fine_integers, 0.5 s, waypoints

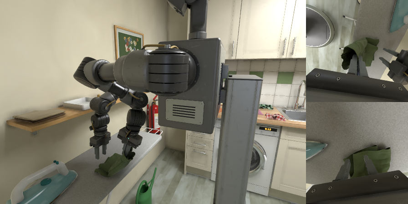R 539 41 963, 9 0 -100, -1 -100 0, 42. L 368 46 1019, 34 0 -94, 94 -1 34, 4. Base. Camera -75 643 1451, 42 -88 -23, -90 -43 -1
53904,4085,96262,31351,-105,1452,4150,36836,4641,101907,20395,20221,3565,369,0,0,0

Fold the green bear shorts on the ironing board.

53669,4111,93828,31447,-173,1498,4150,36791,4625,101828,20384,20218,3570,4,34,0,1
